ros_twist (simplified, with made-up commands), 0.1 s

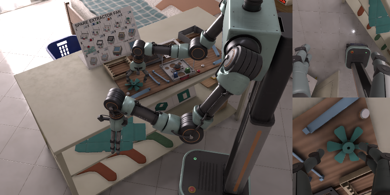R 561 -201 55, 9 3 -100, 96 28 9, 74, tips 0 -46 146, 12 45 146, -12 45 147. L 512 319 192, 0 0 -100, 0 -100 0, 126, tips 0 75 145, 12 -74 147, -12 -74 147. Base. Camera 226 1036 1214, 16 -68 -71, -98 -20 -2

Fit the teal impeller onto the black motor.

right_twist: {linear: {x: -0.002, y: 0.000, z: -0.060}, angular: {x: -0.01, y: 0.03, z: 0.03}}
right_gripper: {position: 0.074}
right_thumb: {thumb_x: 0.000, thumb_y: 0.000, thumb_z: 0.000}
right_index: {index_x: 0.000, index_y: 0.000, index_z: 0.000}
right_middle: {middle_x: 0.000, middle_y: 0.000, middle_z: 0.000}
left_twist: {linear: {x: 0.000, y: 0.000, z: 0.000}, angular: {x: 0.00, y: 0.00, z: 0.00}}
left_gripper: {position: 0.126}
left_thumb: {thumb_x: 0.000, thumb_y: 0.000, thumb_z: 0.000}
left_index: {index_x: 0.000, index_y: 0.000, index_z: 0.000}
left_middle: {middle_x: 0.000, middle_y: 0.000, middle_z: 0.000}
cmd_vel: {linear: {x: 0.000, y: 0.000}, angular: {z: 0.00}}
